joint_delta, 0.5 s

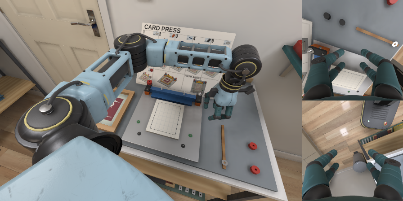R joints 143 91 -133 133 97 -98 -54, 336 -325 152, 0 0 -100, -13 99 0, 70, tips 19 -43 131, 19 43 131, -19 43 131, -19 -43 131. L joints 87 34 -85 96 -93 94 -68, 484 113 110, 0 1 -100, -64 -77 0, 37, tips 19 26 131, 19 -27 131, -19 -27 131, -19 26 131. Torso joints 638. Base. Head 47 50. Camera 106 55 534, 44 47 -77, 73 -68 0

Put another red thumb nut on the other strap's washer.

R500501500500500500500499t500500500i500500500m500500500r500500500 L499216490255481487756501i500500500m500500500r500500500
